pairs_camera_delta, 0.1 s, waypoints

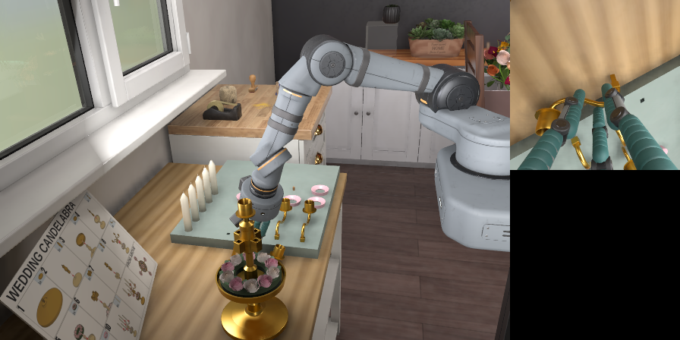R -13 193 1213, -16 75 65, -98 -7 -16, 29. Camera 746, -7 -90 -43

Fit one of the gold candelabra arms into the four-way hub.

position x=+1 y=+11 z=+5 rotation rx=-0.1 ry=-0.2 rz=+0.2
